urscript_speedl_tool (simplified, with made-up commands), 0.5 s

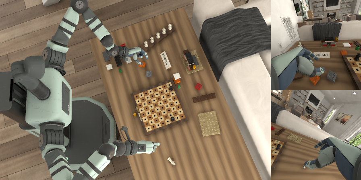R -73 1633 282, 29 92 27, 95 -25 -17, 35, tips 13 6 105, 13 71 105, 5 36 62, -8 34 54. L -118 1762 769, 50 74 -45, -67 0 -74, 18, tips 13 -18 104, 13 -60 106, 6 -37 63, -9 -34 55. Base. Camera 1868, -9 94 32, 100 9 0

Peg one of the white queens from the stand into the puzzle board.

right: speedl(in_tool([-0.030, 0.018, 0.062, 0.01, -0.44, -0.53]), a=5)
right: rq_move(149)
right: set_thumb([0.000, 0.011, -0.001])
right: set_index([0.000, -0.012, 0.000])
right: set_middle([0.000, 0.002, -0.001])
right: set_ring([0.000, 0.000, 0.003])
left: speedl(in_tool([-0.134, -0.146, -0.098, 0.33, 0.01, -0.36]), a=5)
left: rq_move(199)
left: set_thumb([0.000, 0.000, 0.000])
left: set_index([0.000, 0.000, 0.000])
left: set_middle([0.000, 0.000, 0.000])
left: set_ring([0.000, 0.000, 0.000])
set_base([0.000, 0.000, 0.000])
